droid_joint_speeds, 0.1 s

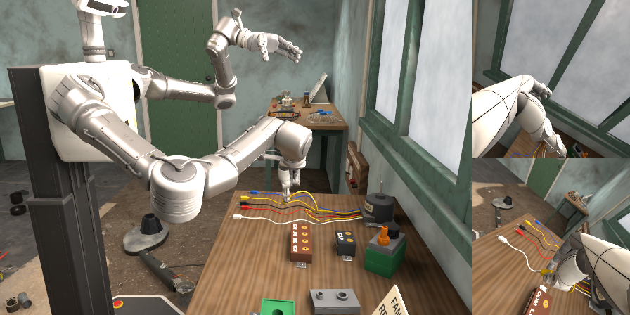R joints 51 47 -47 104 87 -67 -29, 622 -119 115, 1 1 -100, 9 100 1, 0, tips 17 38 134, 17 61 135, 7 49 68, -11 46 60. L joints 60 46 -22 134 41 -92 119, 625 103 513, 41 -77 -49, -89 -46 -3, 104, tips 9 10 133, 25 -112 135, 7 -113 135, -11 -113 131. Torso joints 729. Base. Camera 508 -1086 547, -3 95 -30, 100 3 -2

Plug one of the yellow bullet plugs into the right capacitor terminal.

[-0.14, 0.17, 0.07, 0.11, -0.46, 0.32, -0.21, 1.00, 0.000, 0.000, 0.000, 0.000, 0.000, 0.000, 0.000, 0.000, 0.000, 0.000, 0.000, 0.000, 0.00, 0.00, 0.00, 0.00, 0.00, 0.00, 0.00, 0.00, 0.000, 0.000, 0.000, 0.000, 0.000, 0.000, 0.000, 0.000, 0.000, 0.000, 0.000, 0.000, 0.000, 0.000, 0.000, 0.00]
